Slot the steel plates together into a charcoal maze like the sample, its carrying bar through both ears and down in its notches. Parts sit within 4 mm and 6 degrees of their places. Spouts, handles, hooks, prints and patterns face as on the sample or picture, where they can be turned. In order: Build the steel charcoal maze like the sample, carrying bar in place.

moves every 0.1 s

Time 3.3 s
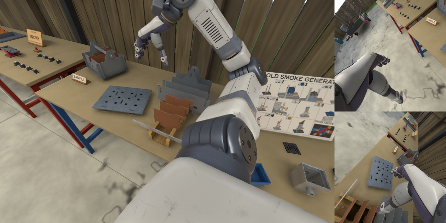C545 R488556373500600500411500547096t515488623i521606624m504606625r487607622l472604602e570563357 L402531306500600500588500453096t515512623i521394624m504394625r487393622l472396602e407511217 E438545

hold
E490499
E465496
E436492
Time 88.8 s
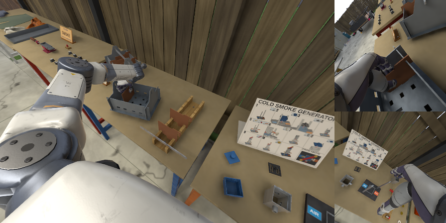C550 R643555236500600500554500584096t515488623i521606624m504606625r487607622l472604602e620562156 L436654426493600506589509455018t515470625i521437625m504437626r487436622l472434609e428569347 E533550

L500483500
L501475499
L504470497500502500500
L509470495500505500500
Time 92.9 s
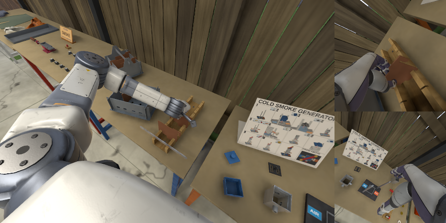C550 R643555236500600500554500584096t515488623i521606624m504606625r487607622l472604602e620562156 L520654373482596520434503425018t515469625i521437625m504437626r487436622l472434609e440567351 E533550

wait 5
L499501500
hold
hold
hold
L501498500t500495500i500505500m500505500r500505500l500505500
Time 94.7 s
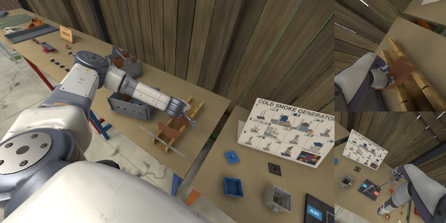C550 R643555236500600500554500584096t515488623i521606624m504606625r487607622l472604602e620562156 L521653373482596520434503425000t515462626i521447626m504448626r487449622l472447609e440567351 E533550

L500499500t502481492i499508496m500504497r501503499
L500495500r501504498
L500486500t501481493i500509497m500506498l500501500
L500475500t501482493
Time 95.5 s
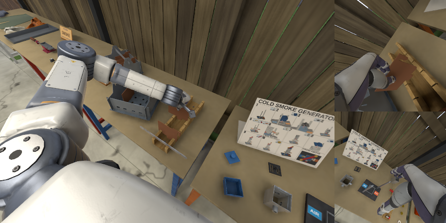C550 R643555236500600500554500584096t515488623i521606624m504606625r487607622l472604602e620562156 L517636374483596521430504428000t516460625i521446626m504449625r488451622l472451609e431558349 E533550

L470456513500514500500
L466455516500517500500e450478475
L464457517500519500500
L464462518500519500500
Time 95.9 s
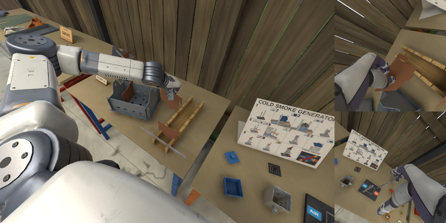C550 R643555236500600500554500584096t515488623i521606624m504606625r487607622l472604602e620562156 L505619381489596524416503446000t516460625i522446626m504449625r487451621l472451609e412550340 E533550

L463469518500519500500
L463472519500520501500
L462477519500520501500
L461482519500520501500
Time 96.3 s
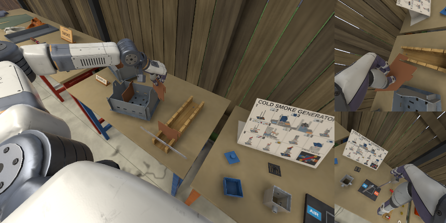C550 R643555236500600500554500584096t515488623i521606624m504606625r487607622l472604602e620562156 L489608388495596526404503471000t516460625i522446626m504449625r487451621l472451609e398550329 E533550

L460488518500521501500
L461494518500521500500
L462500519500521500500
L462505519500520501500
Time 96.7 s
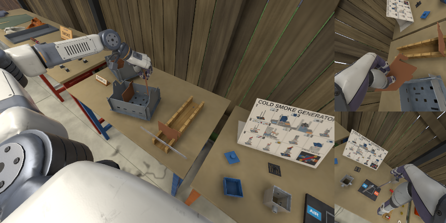C550 R643555236500600500554500584096t515488623i521606624m504606625r487607622l472604602e620562156 L473605396503597526400503499000t516460625i522446626m504449625r487451621l472451609e395552325 E533550

L462510519501521501500
L462516519501521500500
L464521518500520500500
L465526517500518501500t500482493i499511495m500504498r500501500e521500518
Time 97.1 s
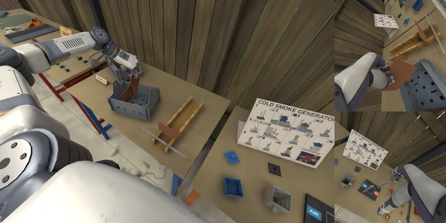C550 R643555236500600500554500584096t515488623i521606624m504606625r487607622l472604602e620562156 L457611404510596524404503528000t516460625i522446626m504449625r487451621l472451609e399553329 E533550

L470532515500516501500e523502520
L477535512501512500500
L486540507501508501500
L493541503
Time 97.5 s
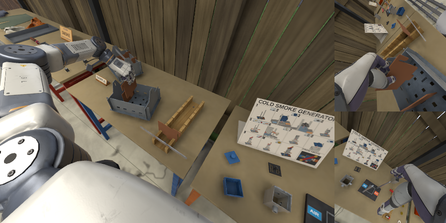C550 R643555236500600500554500584096t515488623i521606624m504606625r487607622l472604602e620562156 L448626409515596522411503545000t516460625i522447625m504448625r487450622l472451609e407556337 E533550

L498539501e511522508
L499534500500500500500e509523505
L500528499t499482493r501503499e507521503
L500522499e505517502
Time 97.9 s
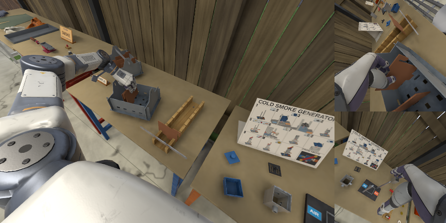C550 R643555236500600500554500584096t515488623i521606624m504606625r487607622l472604602e620562156 L447641409514596522411503546000t516460625i522447625m504448625r487450622l472451609e412564339 E533550

L500515499e503514501
L500509500
L500504500
hold
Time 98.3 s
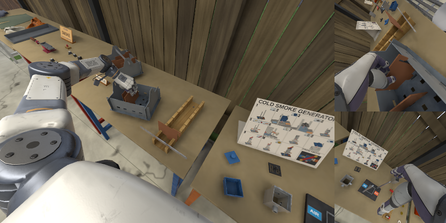C550 R643555236500600500554500584096t515488623i521606624m504606625r487607622l472604602e620562156 L447646409514596523411503546000t516460625i522447625m504448625r487451622l472451609e413569339 E533550

L500499499
hold
hold
hold
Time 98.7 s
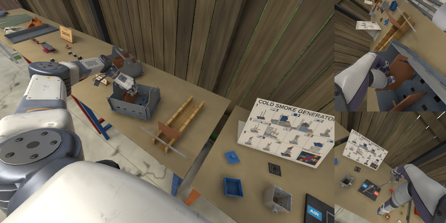C550 R643555236500600500554500584096t515488623i521606624m504606625r487607622l472604602e620562156 L447646409514596523411502546000t516460625i522447625m504448625r487451622l472451609e413568339 E533550

L500499499
L499500498
L499501497
L499502497501500501500
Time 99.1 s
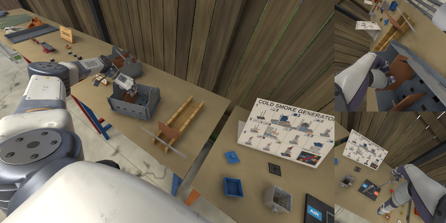C550 R643555236500600500554500584096t515488623i521606624m504606625r487607622l472604602e620562156 L447647409514596523411502546000t516460625i522447625m504448625r487451622l472451609e413568339 E533550

L499503497
L499504498
L500504499
L501504500
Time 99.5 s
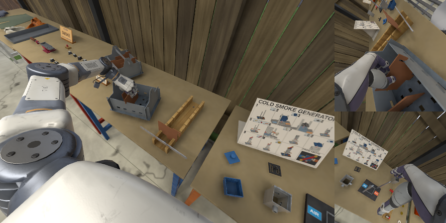C550 R643555236500600500554500584096t515488623i521606624m504606625r487607622l472604602e620562156 L447649408513596523411501546000t516460625i522447625m504448625r487451622l472451609e412569339 E533550

L500504500
L500504500
L500504499
L500505499
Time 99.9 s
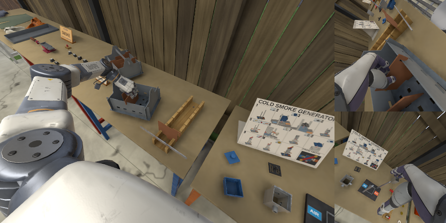C550 R643555236500600500554500584096t515488623i521606624m504606625r487607622l472604602e620562156 L447651408513596523411501546000t516460625i522447625m504448625r487451622l472451609e413570339 E533550

L500505500
L500504500e502507501
L500504500e501508499
L500504499
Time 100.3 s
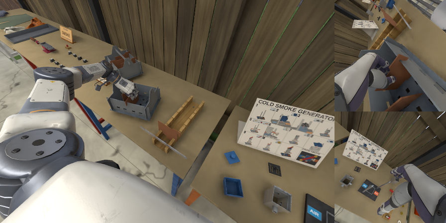C550 R643555236500600500554500584096t515488623i521606624m504606625r487607622l472604602e620562156 L447653408513596523411501546000t516460625i522447625m504448625r487451622l472451609e414573339 E533550

L500503500
L500501500
hold
hold
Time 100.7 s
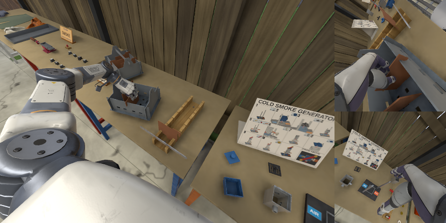C550 R643555236500600500554500584096t515488623i521606624m504606625r487607622l472604602e620562156 L447654408513596523411501546000t516460625i522447625m504448625r487451622l472451609e414574339 E533550

hold
hold
L500502500t499491497i499506498m500502499r500501499
Lt500501500i500501500m500501500r500501500
Lt500502500i500498500m500498500r500498500l500498500
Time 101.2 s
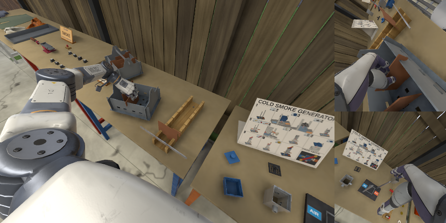C550 R643555236500600500554500584096t515488623i521606624m504606625r487607622l472604602e620562156 L447654408513596524411501546000t516462625i522446626m504448626r487451622l472451609e414574339 E533550

Lt500504500i500496500m500495500r500495500l499496500
Lt500509500i500489500m500488500r500489500l499486501
Lt499508500i500490500m500490500r501491500l499488500
Lt499505500i499495500r500491500l500492500
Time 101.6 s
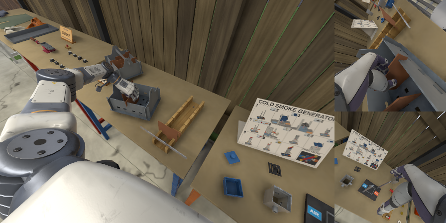C550 R643555236500600500554500584096t515488623i521606624m504606625r487607622l472604602e620562156 L447655408513596523411501546019t515470625i522436626m504437625r488441622l472438609e415574339 E533550

Lt500501500l501495499
hold
hold
L500497500
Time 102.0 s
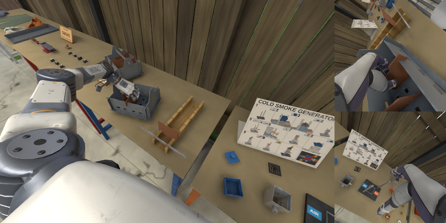C550 R643555236500600500554500584096t515488623i521606624m504606625r487607622l472604602e620562156 L447655408513596523411501546019t515470625i521437626m504437625r487437622l473435609e415574339 E533550

L500494500
L500487500
L500479500
L501472498500499500500
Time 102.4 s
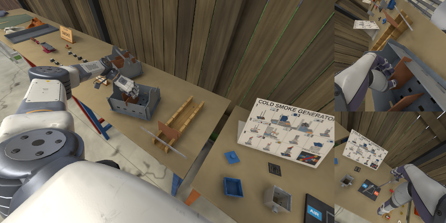C550 R643555236500600500554500584096t515488623i521606624m504606625r487607622l472604602e620562156 L447648408513596523411501546019t515470625i521437626m504437625r487437622l473435609e412571338 E533550

L505470494499497500500
L511472489499493500500
L518477483498488500500
L524481477497484500500
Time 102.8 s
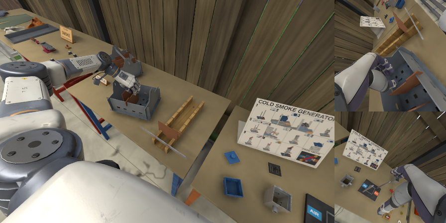C550 R643555236500600500554500584096t515488623i521606624m504606625r487607622l472604602e620562156 L452637403510597523406501534019t515470625i521437626m504437625r487437622l473435609e403564333 E533550

L527486473496482500500
L529488471496481500500
L529490471496481499500
L529492471496481499500
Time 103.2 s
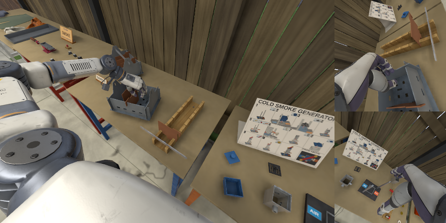C550 R643555236500600500554500584096t515488623i521606624m504606625r487607622l472604602e620562156 L464633391504598520400502507019t515470625i521437626m504437625r487437622l473435609e394559325 E533550

L529494472495481499500
L530495471495481499500
L529497471496481498500
L529498471496481498500
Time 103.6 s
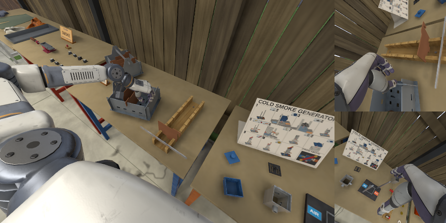C550 R643555236500600500554500584096t515488623i521606624m504606625r487607622l472604602e620562156 L476631379501599515402504480019t515470625i521437626m504437625r487437622l473435609e391557321 E533550

L528500471496480498500
L529502471496480498500
L529503472496480498500
L529504472496480497500
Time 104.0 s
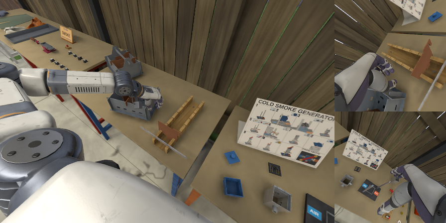C550 R643555236500600500554500584096t515488623i521606624m504606625r487607622l472604602e620562156 L488632367500600509412504454019t515470625i521437626m504437625r487437622l473435609e393559323 E533550

L528506472497480497500
L527508473497481497500
L527510474497482497500e522513520
L524514478498483497500e523517519
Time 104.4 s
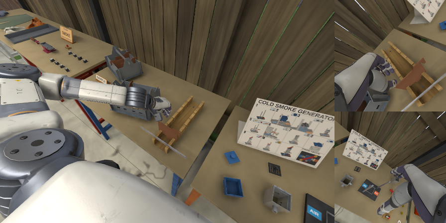C550 R643555236500600500554500584096t515488623i521606624m504606625r487607622l472604602e620562156 L499636355502600505427505432019t515470625i521437626m504437625r487437622l473435609e399564329 E533550

L519521482499486498500e523519517
L512528488499491499500
L506531494499496499500
L502530498
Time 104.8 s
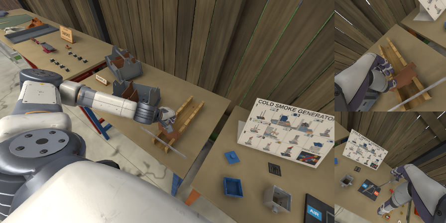C550 R643555236500600500554500584096t515488623i521606624m504606625r487607622l472604602e620562156 L503647351503600504435505424019t515470625i521437626m504437625r487437622l473435609e407571334 E533550

L500525499
L500518499
L500511500
L500505500
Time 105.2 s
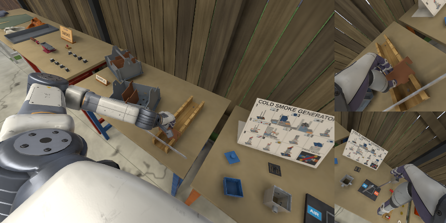C550 R643555236500600500554500584096t515488623i521606624m504606625r487607622l472604602e620562156 L504654351503600504435505424019t515470625i521437626m504436625r487437622l473435609e409575335 E533550

L500502500
hold
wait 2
L500499500t500493500i500506500m500505500r500506500l500504500
L500499501
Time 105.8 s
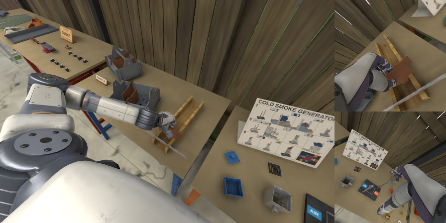C550 R643555236500600500554500584096t515488623i521606624m504606625r487607622l472604602e620562156 L504654351503600504435505424013t515467625i521439626m504439626r487440622l473437609e409575335 E533550

L500499501500499500500t499493500i500506500m500506500r500506500l500504500
Lt500494500i500506500m500506500r500506500l500504500
Lt500494500i500506500m500506500r500506500l500504500
Lt500494499i500506499m500506499r500505500l500504500
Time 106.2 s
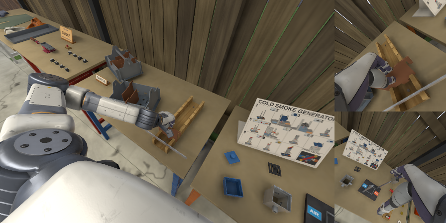C550 R643555236500600500554500584096t515488623i521606624m504606625r487607622l472604602e620562156 L504654351503600504436505424000t515461625i521446626m504446626r487447622l473442609e409575335 E533550

Lt500494498i500503498m500501499r500505499l500508500
Lt501487495i499506497m500501498
Lt502481492i499508496m500502498r501503499
Lt502481492i499509496m500503498
Lr501504498
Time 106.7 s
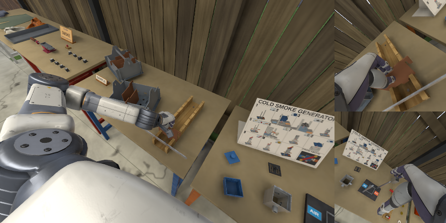C550 R643555236500600500554500584096t515488623i521606624m504606625r487607622l472604602e620562156 L504654351503600504435505424000t515459624i521446625m504447624r487448622l472448609e409575335 E533550

hold
Li500509497m501503499
Lr501503499
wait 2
L500496500
L500490500
L500482500
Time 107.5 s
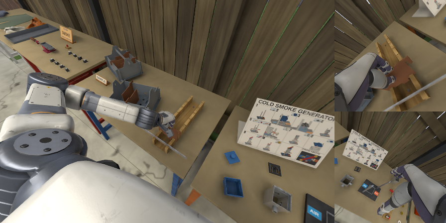C550 R643555236500600500554500584096t515488623i521606624m504606625r487607622l472604602e620562156 L504652351503600504435505424000t516460624i522446626m504447625r488448622l472448609e408575335 E533550

L500474500
L498467502500498500500
L496463506500495500500
L493461511500491500500
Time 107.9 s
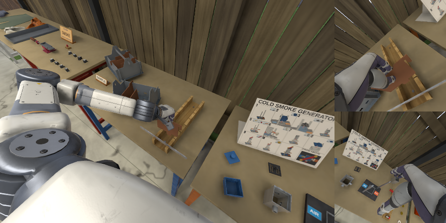C550 R643555236500600500554500584096t515488623i521606624m504606625r487607622l472604602e620562156 L503640352503600504438505422000t516459624i522446626m504447625r488449622l473449609e405570334 E533550

L491461516500487500500
L488460521500484500500
L487460524501482500500
L486462524501481500500e500488501
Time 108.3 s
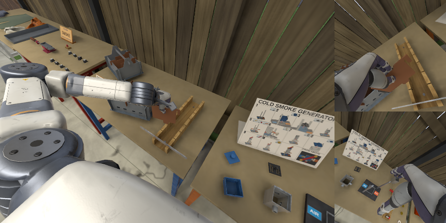C550 R643555236500600500554500584096t515488623i521606624m504606625r487607622l472604602e620562156 L498624360503600505456506410000t516459624i522446626m504447625r488449622l473449609e403565333 E533550

L486464523500481500500e503487503
L487467523500481501500
L487471523500481501500
L487475523500481500500t500483494i499510496m500502499r500503498
